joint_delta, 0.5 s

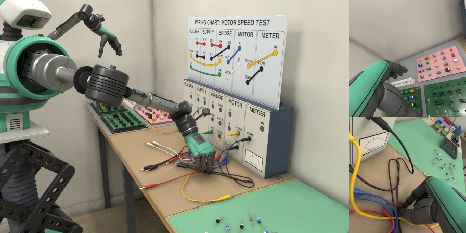R joints 73 86 -92 95 48 -78 125, 403 -593 17, 10 -2 -99, -17 -99 0, 0, tips 15 39 125, 17 54 126, 7 44 74, -10 41 66, -22 39 60. L joints 99 41 -62 108 66 -100 59, 512 113 353, 0 0 -100, -100 0 0, 96, tips 15 12 123, 21 -106 124, 4 -106 125, -13 -107 122, -28 -104 102. Torso joints 252. Base. Camera -320 -1164 510, 67 67 -31, 70 -71 -1

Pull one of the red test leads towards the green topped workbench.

Rt501516494i502485494m500500497r500500497l501500497 B500500500
